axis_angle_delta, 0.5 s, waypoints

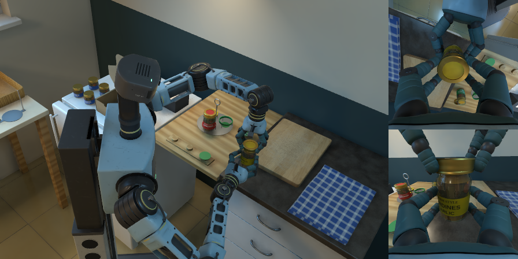R 485 122 161, 59 81 0, 81 -59 0, 49, tips 19 -32 130, 19 34 131, -19 34 131, -19 -32 131. L 489 126 228, 0 0 -100, -91 42 0, 42, tips 20 29 130, 19 -30 131, -19 -28 131, -19 29 131. Base. Camera 135 -881 1158, 10 76 -64, 99 -9 5

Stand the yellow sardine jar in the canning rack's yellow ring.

right position: -0.3 -0.2 0.2; rotation: 0.11 -0.14 0.98 1.4; gripper: 3.4; thumb: 0.0 4.0 -1.9; index: 0.0 -5.7 -3.7; middle: 0.0 -5.7 -3.7; ring: 0.0 5.6 -3.6
left position: -0.4 -0.3 0.2; rotation: 0.12 -0.11 -0.99 1.2; gripper: 2.7; thumb: -0.2 -0.8 -0.1; index: 0.1 1.5 -0.3; middle: 0.1 1.3 -0.3; ring: 0.1 -1.4 -0.3
